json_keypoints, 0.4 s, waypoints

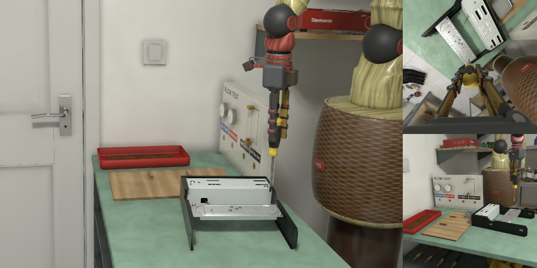R 442 182 276, -6 -1 -100, -67 -74 4, 31. Camera 976 1344 620, -27 -92 -27, -96 26 5
{"arm": {"points": [448.7, 183.0, 395.8, 458.8, 200.9, 274.9, 424.9, 163.3, 277.1]}}

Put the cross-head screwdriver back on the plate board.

{"arm": {"points": [502.8, 115.9, 394.0, 510.9, 114.4, 272.5, 469.6, 111.7, 276.9]}}
